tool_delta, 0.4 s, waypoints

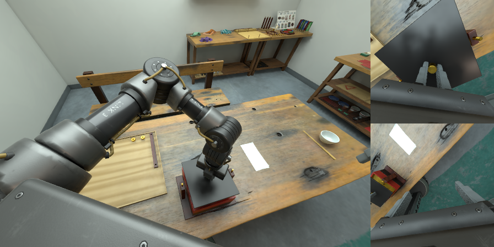R 549 341 163, 0 100 0, 96 0 -27, 110. L 102 586 226, 0 100 0, 87 0 -50, 21. Base. Head 16 48. Camera 1551, 0 74 67, 100 0 0

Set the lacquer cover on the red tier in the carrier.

R500500500 L501501539500500500479 B500500500
